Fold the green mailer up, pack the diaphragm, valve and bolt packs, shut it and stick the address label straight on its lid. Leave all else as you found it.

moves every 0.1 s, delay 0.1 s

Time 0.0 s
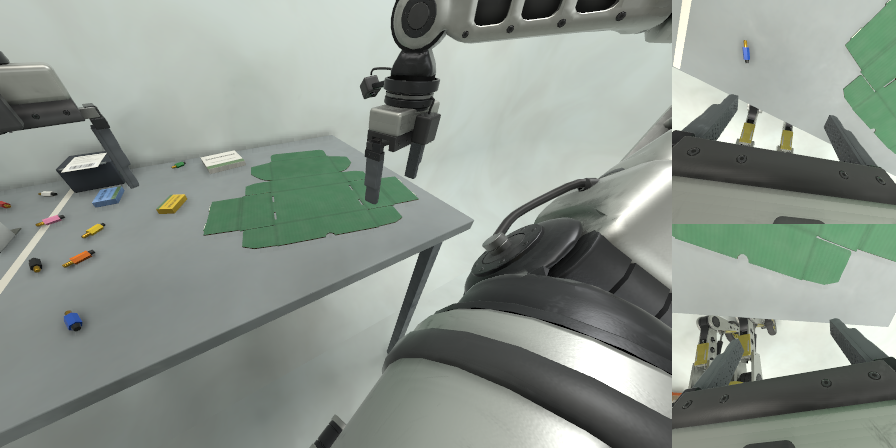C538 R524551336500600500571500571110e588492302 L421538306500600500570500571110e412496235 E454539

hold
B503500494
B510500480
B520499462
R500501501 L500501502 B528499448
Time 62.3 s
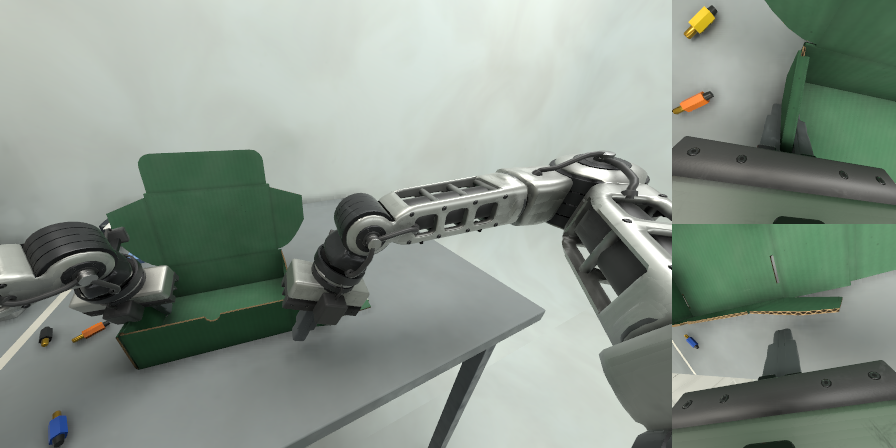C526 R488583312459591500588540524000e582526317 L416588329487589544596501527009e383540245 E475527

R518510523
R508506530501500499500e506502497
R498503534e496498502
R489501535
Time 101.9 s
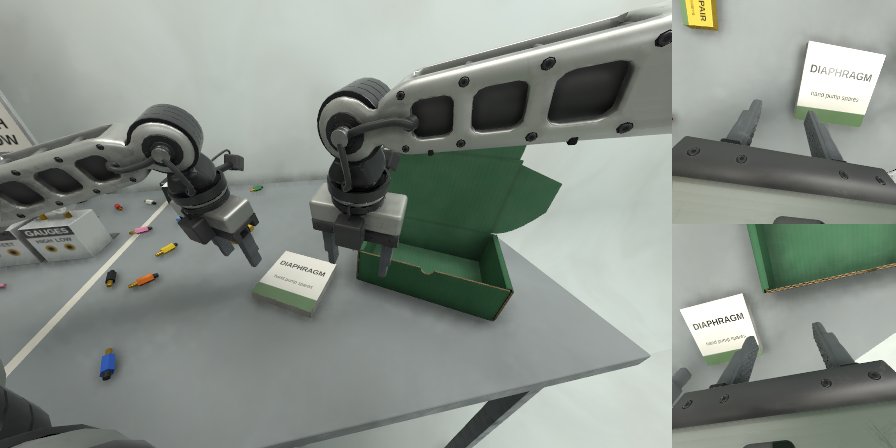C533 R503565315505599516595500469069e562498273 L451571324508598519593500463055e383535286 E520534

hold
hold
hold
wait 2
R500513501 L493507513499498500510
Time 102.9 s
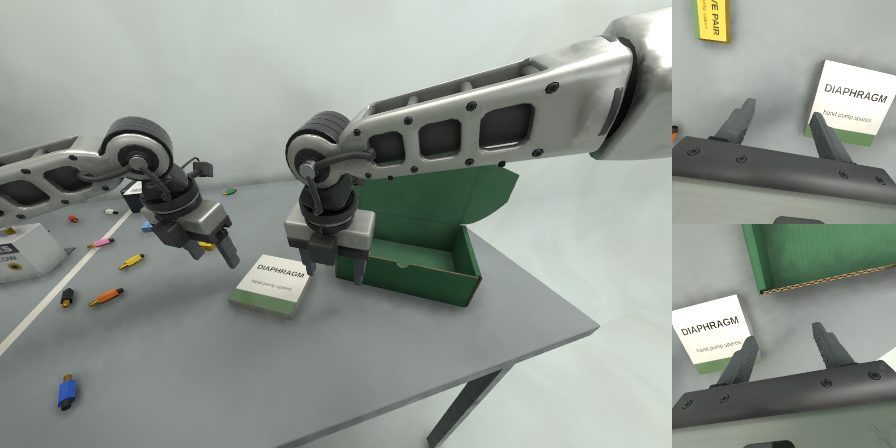C533 R499574316505599516596500473069e560501278 L443576330505598517596500471070e381536282 E518534

R499527500 L499524504
R497520501 L503520499
R494513502 L507514498
R491507502 L510508498
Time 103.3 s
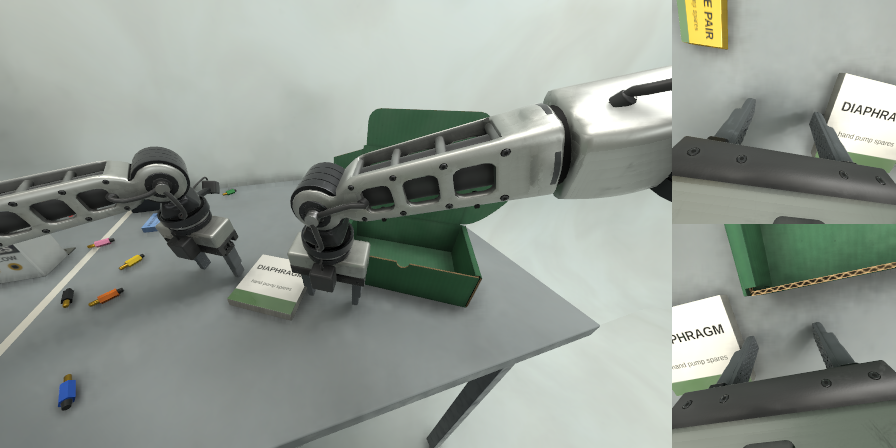C533 R498586316505599516596500474069e557508281 L442586332504599517596501473070e381538283 E518534

R490500502 L510501497
R493488502 L507488498
R497475501 L505475499
R500462501e504481491 L506463500
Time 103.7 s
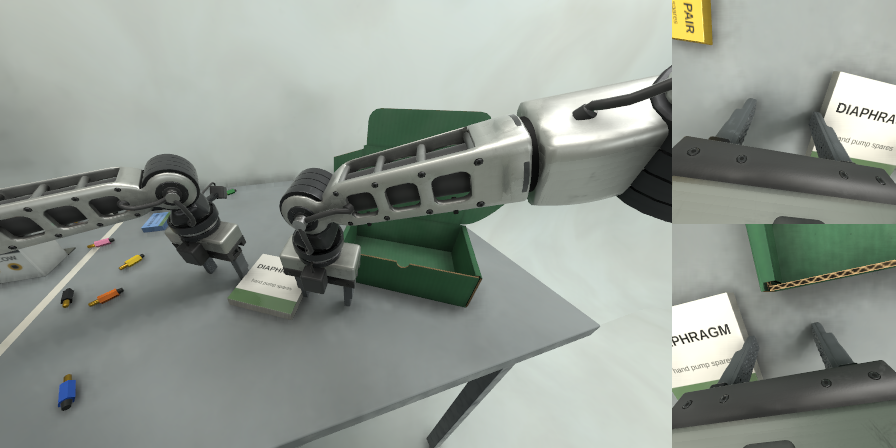C533 R495586317506599516596499473068e555508281 L445586332503599517596501474068e382538284 E518534

R503456502 L509456500
R511457504 L518457502
R521463505 L528464504
R532474507 L539475507e527492534
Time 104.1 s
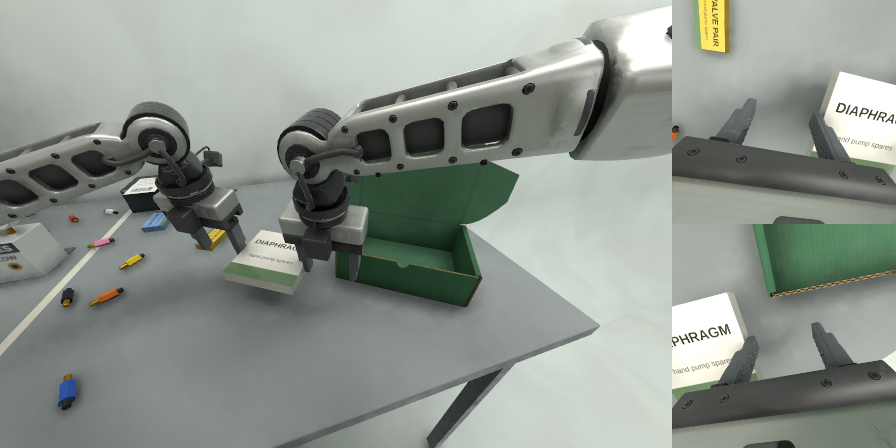C533 R500568318506598516596499473067e561499276 L450567333503599517597501474068e388535294 E518534

R539484509500501501500 L546485508500502498500e533491535
R543491509 L550492509e537491534
R544494509 L551494509500502499500e539493532
R544496509500501502500 L551496509e540496529
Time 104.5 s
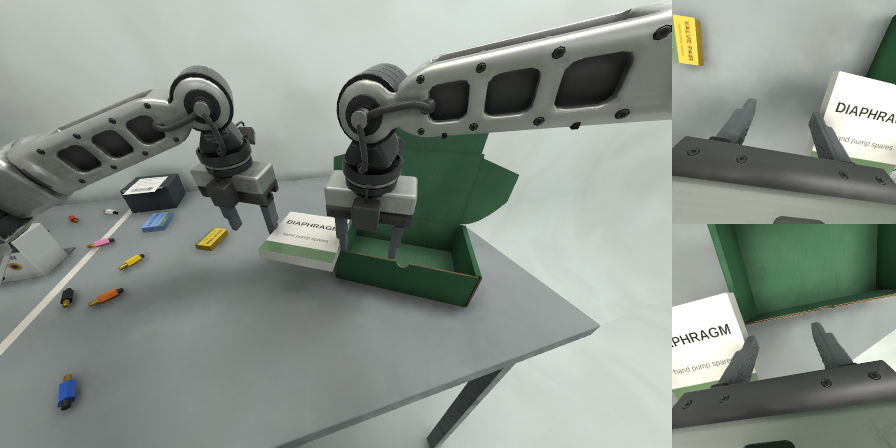C533 R517561321506598516596499472067e575498272 L467562336503599516596501473068e403531308 E518534

R545498510 L551498509e542492525
R545499509 L551500509500502498500e541487520
R544500509 L551499509e541488517
R544501509 L551500509
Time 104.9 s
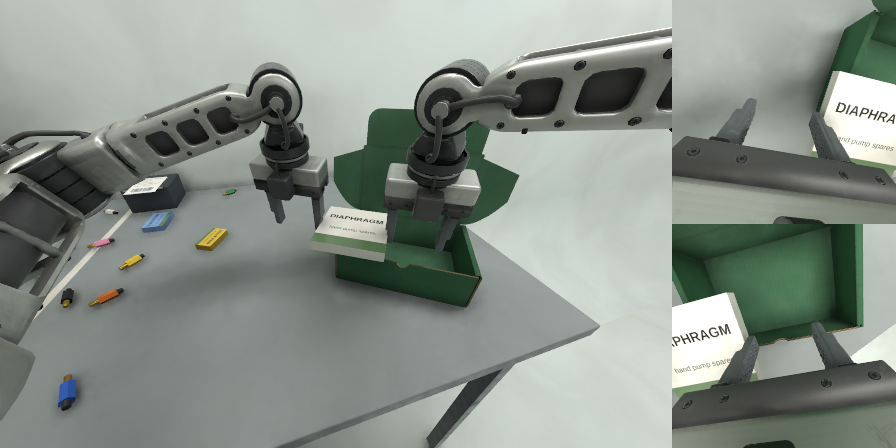C533 R535561324505599516596499471068e585500268 L485561340503599516596501472068e416529315 E518534

R543502510500501501500 L550502508
R537503508 L544503506
R528502507 L535502505
R514501504 L521501502
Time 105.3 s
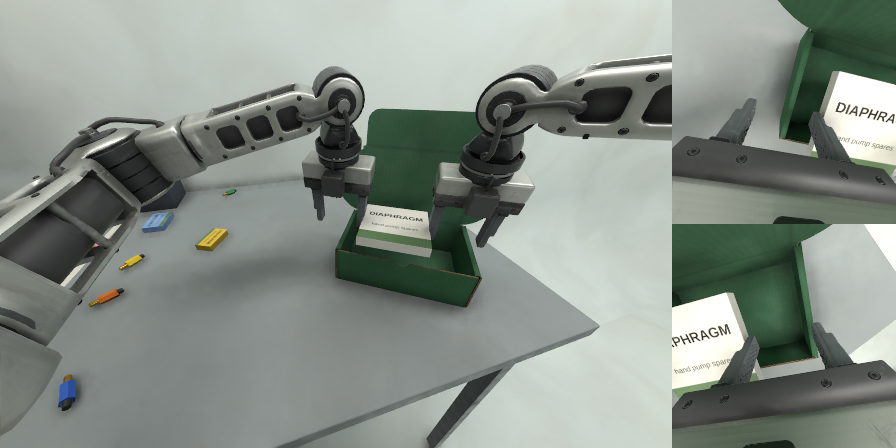C533 R553562328506599516595499470068e595503263 L504562343503599516596501471068e433527320 E518534

R503500502
hold
L503499499
R497502501 L504502500
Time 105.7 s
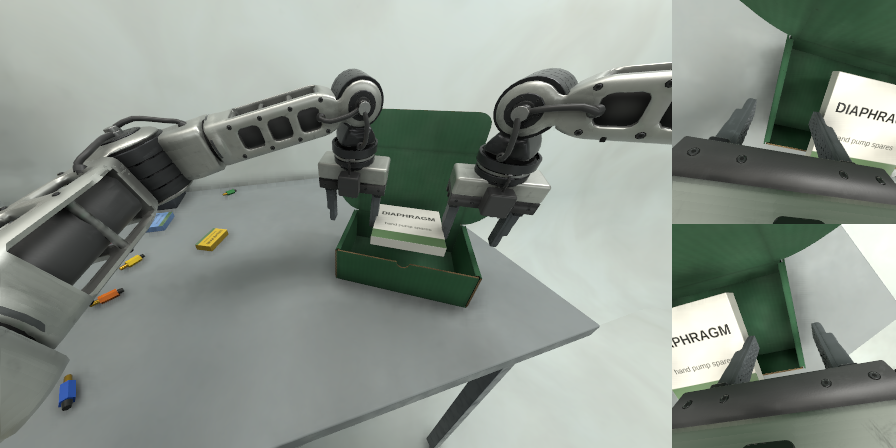C533 R558563329506599516595499470068e598504262 L508563344504599516596501471068e438527321 E518534

R498514504 L505514502
R499528507e498509507 L506528505
R499534508 L506534506
R499533507 L505534506
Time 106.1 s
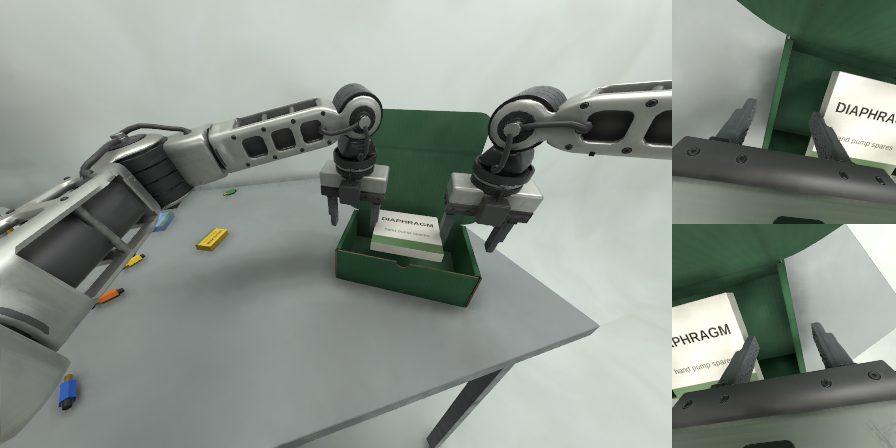C533 R559569330506599516595499470068e597506263 L509569346504599517596501471068e438530321 E518534

R498532506501499501500 L505532504
R498531505 L504530503
R497524504 L504524501
R497516502 L503516500500501499500
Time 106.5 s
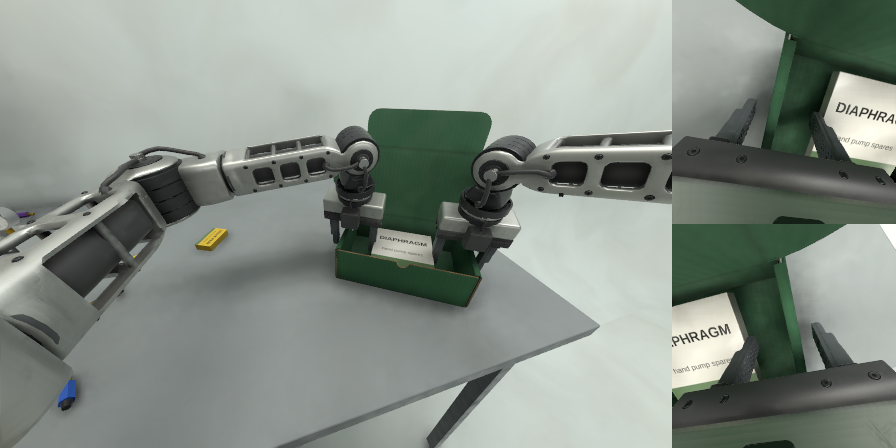C533 R560584333506599516596499471068e597514267 L510584348504599517596501471068e438537321 E518534

L503507499
R496502500
hold
hold
R501498499 L498498500
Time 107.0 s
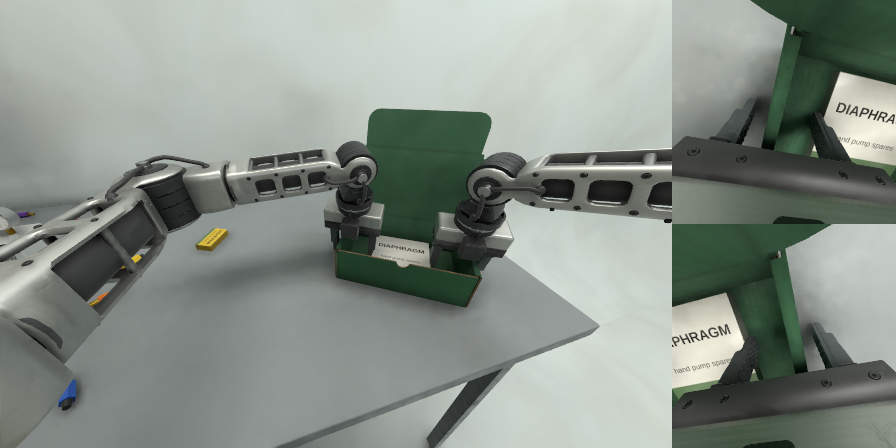C533 R560587333506599516596499470068e597515267 L510587349504598517596501471068e438538321 E518534

R506494497 L494493501
R506478498 L494478501
R503462499 L497463501
R501449501 L499450500
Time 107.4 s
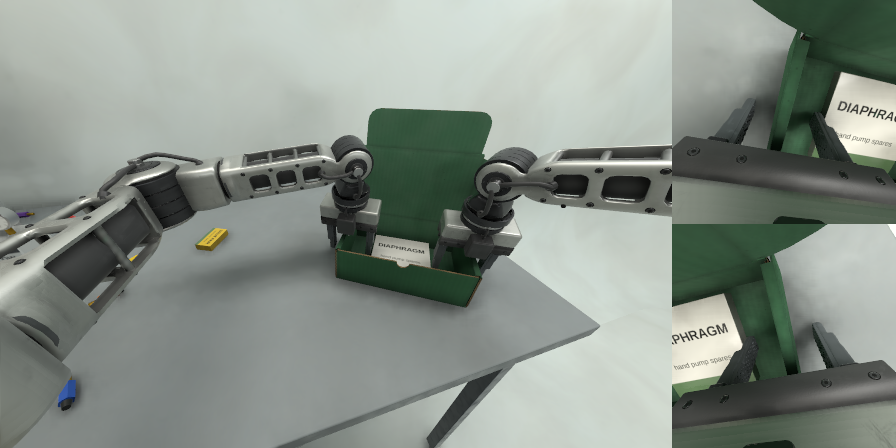C533 R561583332505599516596500471069e599513265 L508583349505598517596500470070e436536321 E518534

R500448500e494477493 L498447500
R500466500 L487460502
R499488500 L473479504499499500500
R500500500 L458489506498499500500
